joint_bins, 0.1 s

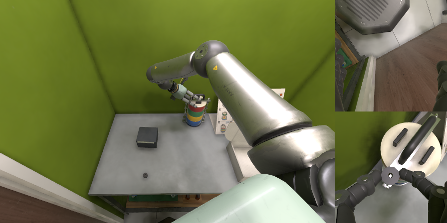R joints 101 13 -143 60 -76 0 -63, 673 -409 1054, 11 -67 -73, -95 -28 12, 22, tips 0 -22 144, 23 86 141, 0 18 146, -23 85 141. L joints -42 4 -8 126 -1 -97 -45, 163 196 815, -22 0 -98, -56 82 12, 126, tips 0 76 145, 23 -74 147, 0 -74 147, -23 -74 147. Torso joints 873. Base. Head -24 46. Camera 128 -33 1601, 63 -29 -72, -41 -91 0

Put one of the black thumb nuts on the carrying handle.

128 128 128 128 128 128 128 14 128 129 128 128 127 128 128 128 128 128 128 128 128 128 128 128 128 128 128 255 128 128 128 128 128 128 128 128 128 128 128 128 128 128 128 128 128 128
